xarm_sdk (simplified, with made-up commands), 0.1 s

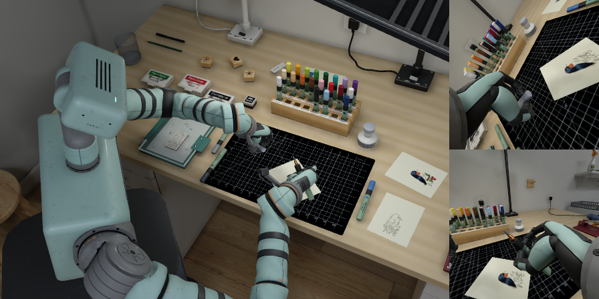R 562 42 111, 12 75 -65, 99 -2 16, 4, tips 14 27 90, 17 50 91, 5 38 53. L 496 188 72, -11 -2 -99, -90 -43 11, 5, tips 15 -27 90, 15 -51 91, 5 -37 53. Camera 239 -738 1195, 11 65 -75, 96 -27 -10
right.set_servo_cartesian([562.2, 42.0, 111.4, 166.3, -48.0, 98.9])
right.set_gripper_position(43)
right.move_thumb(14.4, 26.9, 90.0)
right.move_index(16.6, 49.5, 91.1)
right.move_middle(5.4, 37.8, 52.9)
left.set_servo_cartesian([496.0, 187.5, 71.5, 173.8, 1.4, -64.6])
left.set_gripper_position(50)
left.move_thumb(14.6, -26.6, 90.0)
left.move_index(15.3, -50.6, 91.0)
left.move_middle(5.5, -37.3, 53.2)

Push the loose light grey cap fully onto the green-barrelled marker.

right.set_servo_cartesian([562.8, 42.5, 119.9, 168.0, -54.4, 94.5])
right.set_gripper_position(0)
right.move_thumb(16.3, 38.8, 84.7)
right.move_index(17.5, 38.6, 85.3)
left.set_servo_cartesian([508.3, 167.8, 113.0, 168.9, -7.6, -67.8])
left.set_gripper_position(0)
left.move_thumb(15.2, -31.4, 87.9)
left.move_index(16.0, -46.2, 88.8)
left.move_middle(5.5, -38.0, 52.3)
